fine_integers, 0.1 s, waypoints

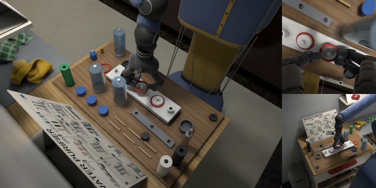R 628 -65 73, 1 -1 -100, 28 -96 1, 36, tips 0 -31 159, 15 30 160, -15 26 160. Camera 1069 230 760, -48 -32 -82, -60 80 4
62831,-6513,7340,30994,4372,84,3633,0,-3111,15872,1517,2951,15996,-1517,2594,16023

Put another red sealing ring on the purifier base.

62425,-6391,5927,30059,4241,239,3618,0,-3123,15875,1517,2903,16044,-1517,2647,15972
